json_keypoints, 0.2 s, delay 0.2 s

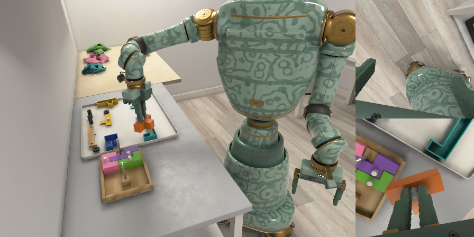R 463 -350 922, -1 1 -100, -100 3 1, 11. L 401 254 710, 0 0 -100, 0 -100 0, 110. Base. Camera 1103 162 1373, -75 -42 -51, -45 89 -7
{"right": {"points": [463.6, -350.8, 1041.7, 478.3, -350.6, 921.5, 446.9, -349.6, 921.8]}, "left": {"points": [401.5, 253.8, 829.6, 401.4, 188.9, 709.5, 401.5, 318.9, 709.7]}, "base": [0.0, 0.0, 0.000]}

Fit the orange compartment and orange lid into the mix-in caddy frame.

{"right": {"points": [566.5, -349.1, 1051.7, 574.7, -354.1, 931.6, 558.0, -342.2, 931.8]}, "left": {"points": [401.3, 254.0, 829.6, 401.2, 189.0, 709.6, 401.3, 319.0, 709.6]}, "base": [0.0, 0.1, 0.000]}
